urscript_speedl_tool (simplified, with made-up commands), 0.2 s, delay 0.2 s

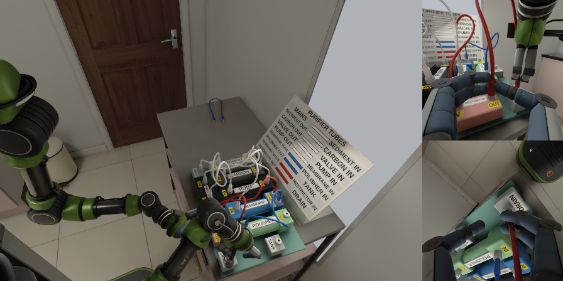R 98 816 301, 11 99 -2, -94 11 32, 23, tips 0 -21 130, 12 21 134, -12 19 134. L 7 781 385, 100 1 -3, -3 8 -100, 4, tips 0 10 125, 12 -11 130, -12 -12 131. Base. Camera 1757, 1 70 72, 100 -1 0

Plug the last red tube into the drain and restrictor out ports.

right: speedl(in_tool([0.007, 0.030, -0.026, 0.00, 0.00, 0.00]), a=5)
right: rq_move(188)
right: set_thumb([0.000, 0.000, 0.000])
right: set_index([0.000, -0.008, -0.012])
right: set_middle([0.000, -0.004, -0.007])
left: speedl(in_tool([0.000, -0.001, -0.002, 0.00, 0.00, 0.00]), a=5)
left: rq_move(255)
left: set_thumb([0.000, 0.000, 0.000])
left: set_index([0.000, 0.000, 0.000])
left: set_middle([0.000, 0.000, 0.000])
set_base([0.000, 0.000, 0.00])
